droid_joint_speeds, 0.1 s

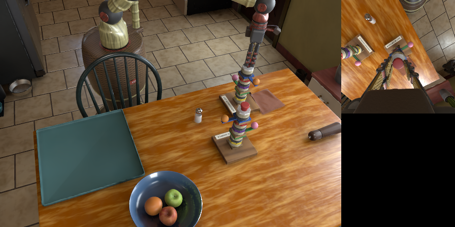R joints -24 44 9 46 0 81 164, 742 323 295, 0 0 -100, -65 76 0, 35. Torso joints 162. Base. Camera 1381 -679 1130, -53 43 -73, 63 78 1

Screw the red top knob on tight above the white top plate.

[0.00, -0.02, 0.01, 0.02, 0.00, -0.01, 0.00, 0.63, 0.000, 0.000, 0.000, 0.00]
